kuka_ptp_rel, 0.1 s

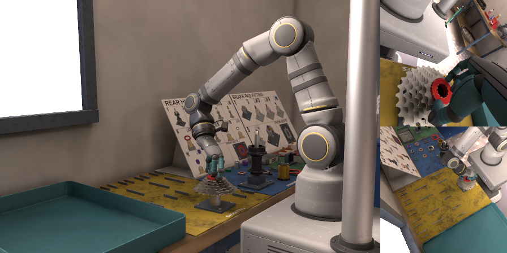R joints 6 13 11 116 21 81 -148, 319 81 878, 0 0 -100, -82 57 0, 22, tips 12 15 90, 14 63 91, 6 37 59. Torso joints 466. Camera -255 859 1147, 64 -76 -13, -77 -64 -1

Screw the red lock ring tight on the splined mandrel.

PTP_REL {A1 0.55, A2 -0.94, A3 -0.52, A4 1.22, A5 1.72, A6 -1.27, A7 1.81}
GRIP(7.3)
